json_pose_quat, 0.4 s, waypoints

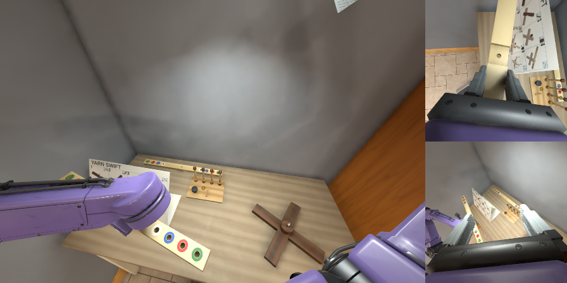R 345 -273 1607, 66 42 -62, 43 -89 -15, 94. L 373 136 1157, 38 41 -83, 73 -68 0, 40. Base. Camera 133 -25 1565, 74 -24 -63, -31 -95 0
{"right": {"position": [0.345, -0.273, 1.607], "rotation": [0.162, -0.883, -0.166, -0.407], "gripper": 0.094}, "left": {"position": [0.373, 0.136, 1.157], "rotation": [0.116, -0.878, -0.382, -0.265], "gripper": 0.040}, "base": [0.000, 0.000, 0.000]}

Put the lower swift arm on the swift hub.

{"right": {"position": [0.343, -0.276, 1.607], "rotation": [0.163, -0.883, -0.166, -0.408]}, "left": {"position": [0.372, 0.133, 1.158], "rotation": [0.117, -0.877, -0.382, -0.267], "gripper": 0.000}, "base": [0.000, 0.000, -0.151]}
